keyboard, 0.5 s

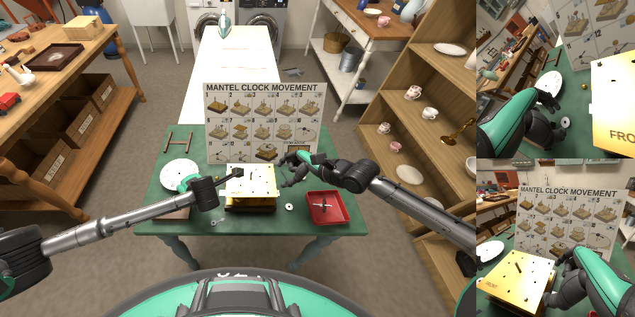R 136 505 340, -58 81 1, 0 -1 100, 39, tips 15 9 124, 15 84 125, 6 43 74, -10 41 66, -21 39 60. L -121 580 302, -1 100 0, 58 0 -82, 36, tips 15 -21 124, 24 -72 126, 6 -72 125, -10 -40 66, -21 -39 60. Base. Head 0 52. Camera 1489, 0 78 62, 100 0 0

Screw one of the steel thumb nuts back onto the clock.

R> x1 L> f27
